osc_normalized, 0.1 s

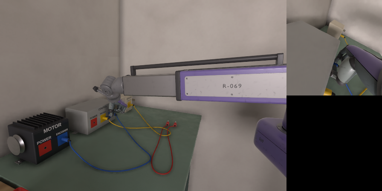R 702 -374 35, 23 -7 -97, -31 -95 0, 0, tips 16 38 104, 19 57 103, 7 32 70, -8 29 65, -17 31 57. Base. Camera 423 432 348, 14 -96 -22, -99 -15 3

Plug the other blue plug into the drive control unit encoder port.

[0.009, 0.000, 0.002, -0.001, 0.000, 0.020, 1.00, 0.000, 0.000, 0.000, 0.000, 0.000, 0.000, 0.000, 0.000, 0.000, 0.000, 0.000, 0.000, 0.000, 0.000, 0.000, 0.000, 0.000, 0.000]
